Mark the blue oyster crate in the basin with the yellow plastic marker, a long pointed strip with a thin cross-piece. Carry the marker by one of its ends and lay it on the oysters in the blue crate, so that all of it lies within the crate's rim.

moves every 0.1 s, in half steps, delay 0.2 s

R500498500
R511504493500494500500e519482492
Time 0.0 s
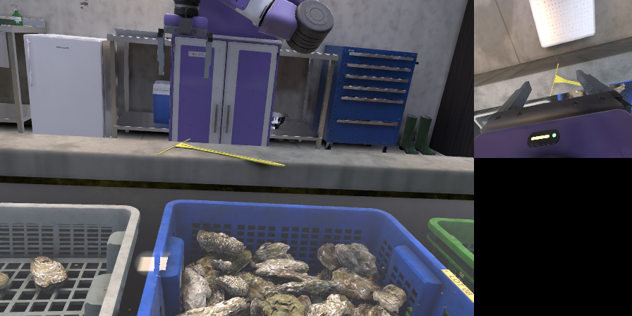C519 R464529503500600500599500510110e543491498

R529514482500486500492e549454482
R548524470500478500500e575430480
R561532461500468500479e585434505
R567534456500464500500e580458540
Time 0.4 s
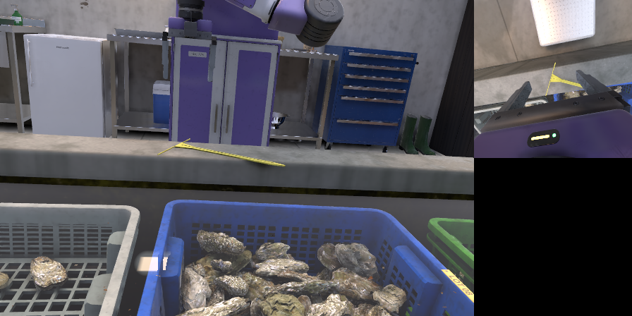C519 R468532500500600500598500517102e549486496

R569534456500462500485e569476558
R569534456500462500500e559482563
R569534456500462500486e549486562
R569534456500462500500e541488559
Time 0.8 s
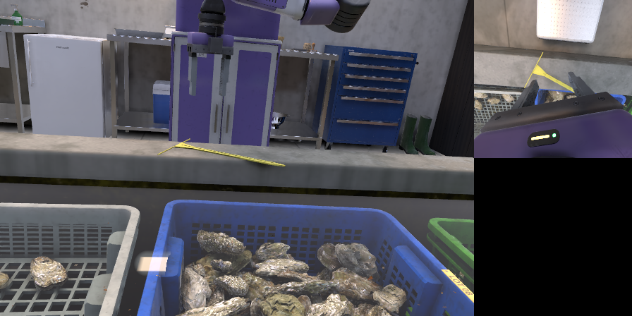C519 R483540490500600500590500544072e565475503

R567534456500462500488e531494556
R567534456500464500500e524498552
R569534456500464500500e518500547
R568534454498462500500e511502541
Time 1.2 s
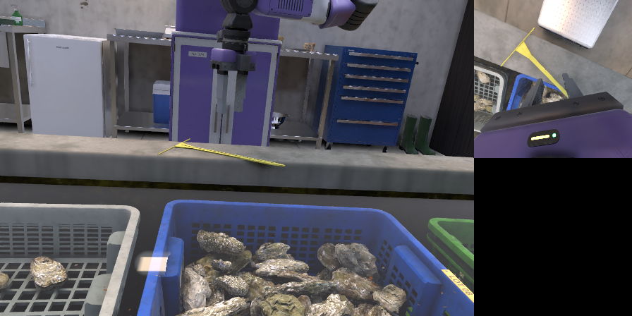C519 R499548481500600500573500568046e575473516

R566536454498462500500e505506534
R563536459500464498500e500510526
R557532463500468498497e498512520
R548526468498474500500e497508516
